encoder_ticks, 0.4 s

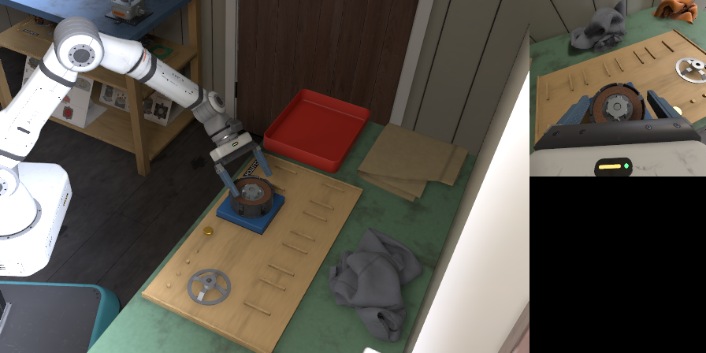R joints -20 34 100 -71 48 -62, 692 68 119, 53 -55 -65, -72 -69 -1, 106. Torso joints 392. Base. Camera 683 -1056 1188, 3 73 -68, 100 1 5
1817,2432,3189,1245,2591,1344,106,392,0,0,2048

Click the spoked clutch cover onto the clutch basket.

1908,2338,3314,1151,2480,1344,52,392,0,0,2048
